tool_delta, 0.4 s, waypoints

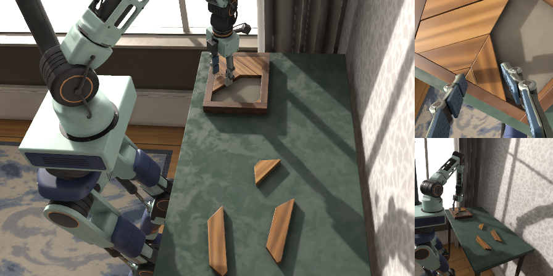R -29 941 1062, -6 100 7, 61 9 -79, 60. Base. Camera 1000, -6 77 64, 100 8 0

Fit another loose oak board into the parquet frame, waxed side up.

R412626464490499471499 B500500500
